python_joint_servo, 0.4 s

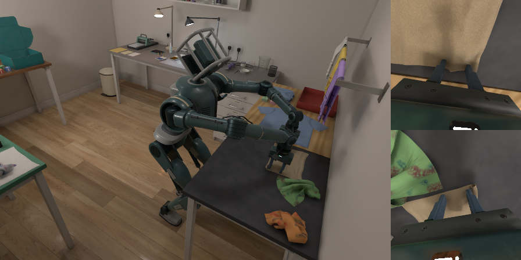R joints 101 3 -120 61 -63 72 140, 547 -20 775, -3 1 -100, -100 0 3, 47. L joints 89 37 -97 78 93 -84 -49, 538 215 774, -4 0 -100, -100 1 4, 46. Torso joints 248. Base. Camera 576 -1011 1592, -39 73 -57, 86 50 6
right.servo_j([1.762, 0.058, -2.096, 1.061, -1.101, 1.249, 2.441])
right.gripper.move(0.047)
left.servo_j([1.561, 0.640, -1.690, 1.365, 1.619, -1.473, -0.856])
left.gripper.move(0.046)
torso.move(0.248)
base.move(0.000, 0.000, 0.000)

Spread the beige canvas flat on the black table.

right.servo_j([1.762, 0.061, -2.098, 1.076, -1.102, 1.244, 2.450])
right.gripper.move(0.036)
left.servo_j([1.556, 0.645, -1.691, 1.375, 1.619, -1.474, -0.851])
left.gripper.move(0.035)
